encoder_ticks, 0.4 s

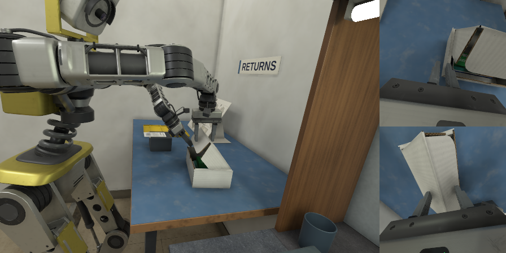R joints 97 -14 -105 58 -76 74 -27, 459 147 938, 4 9 -99, -99 -10 -5, 57. L joints 78 70 -113 135 16 -66 95, 409 265 870, 68 7 -73, 10 -99 0, 14. Torso joints 411. Base. Camera 359 -588 1174, 5 97 -25, 99 -2 10
3148,1889,852,2703,1185,2887,1745,57,2934,2849,766,3580,2225,1299,3123,14,411,0,0,2048

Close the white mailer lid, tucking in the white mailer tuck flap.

3182,1910,764,2870,1069,2750,1914,57,2931,2846,764,3575,2230,1301,3123,14,410,0,0,2048
